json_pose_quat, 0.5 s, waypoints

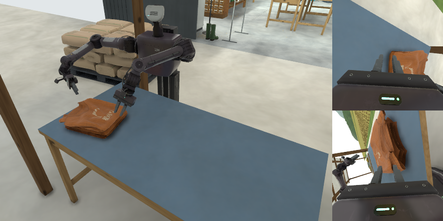R 468 -463 131, 40 80 -44, -21 -39 -90, 30. L 673 63 230, 33 -33 -88, 7 -93 37, 25. Base. Camera 1504 756 962, -74 -36 -57, -43 90 -1
{"right": {"position": [0.468, -0.463, 0.131], "rotation": [0.515, -0.825, 0.200, -0.117], "gripper": 0.030}, "left": {"position": [0.673, 0.063, 0.230], "rotation": [0.181, 0.968, 0.066, 0.159], "gripper": 0.025}, "base": [0.000, 0.000, 0.000]}

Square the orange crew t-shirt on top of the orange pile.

{"right": {"position": [0.439, -0.466, 0.091], "rotation": [0.605, -0.774, 0.150, -0.116]}}
